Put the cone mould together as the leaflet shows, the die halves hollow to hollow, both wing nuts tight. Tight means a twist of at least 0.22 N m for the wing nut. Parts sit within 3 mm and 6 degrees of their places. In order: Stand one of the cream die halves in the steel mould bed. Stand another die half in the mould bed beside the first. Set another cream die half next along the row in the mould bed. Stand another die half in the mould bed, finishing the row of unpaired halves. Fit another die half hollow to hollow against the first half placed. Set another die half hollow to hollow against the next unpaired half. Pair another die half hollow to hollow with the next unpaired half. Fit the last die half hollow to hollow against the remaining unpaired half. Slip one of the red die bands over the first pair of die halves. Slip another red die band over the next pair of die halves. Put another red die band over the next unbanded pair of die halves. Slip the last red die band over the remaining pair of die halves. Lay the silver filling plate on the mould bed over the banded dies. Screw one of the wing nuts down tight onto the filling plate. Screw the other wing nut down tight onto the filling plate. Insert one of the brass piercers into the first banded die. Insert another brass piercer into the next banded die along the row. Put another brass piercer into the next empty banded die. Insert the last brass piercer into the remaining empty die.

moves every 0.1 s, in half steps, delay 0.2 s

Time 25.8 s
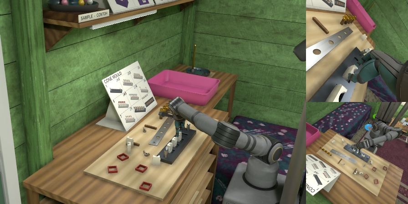C523 R542694621501600499542501591016t513519604i512556605m506538553e575645530

R500502500t500506499i501494499
Rt500501500i500499500
Rt500499500i500501500
Rt500498500i500501500
R500500500t500498500i500502500
R500496500t500497500i500502500
R498486501t500495500i500507500m500499503
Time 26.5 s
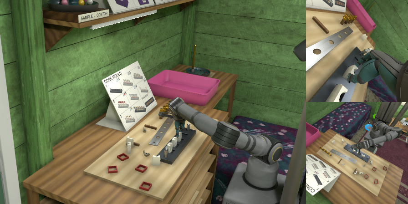C523 R542694621500600499542501591019t512517604i512559605m506538553e575645530

R502476504500502500500t500499500i500503500m500499506
R513458518500508500500t500495500i500507500m500499507
R530448539500516500500t500497500m500499506
R555458573500532500500m499500504e479494557
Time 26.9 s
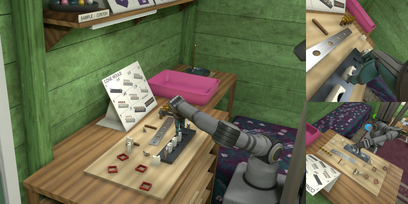C523 R542690622500600499542501591024t512514605i512563606m506537557e575644530

R578478602500544500500e467506583
R593496619500554500500
R600502625500556500500m500500501
R601504627502556499500
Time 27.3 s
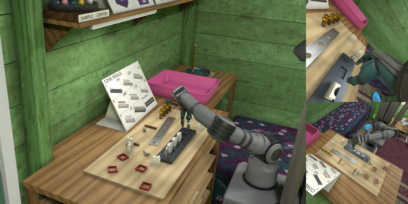C523 R552684634500600499559501581028t512511605i512568605m505536561e573643539

R597508622502554499500
R576528597502542499500
R552546566500530500500
R527542533
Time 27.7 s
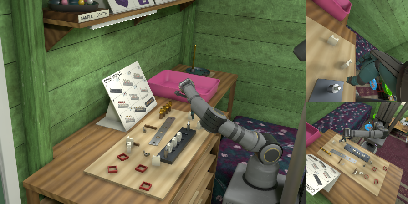C523 R571685658500600499584500554029t512511604i512568605m505536562e568646566

hold
hold
R500504500
hold
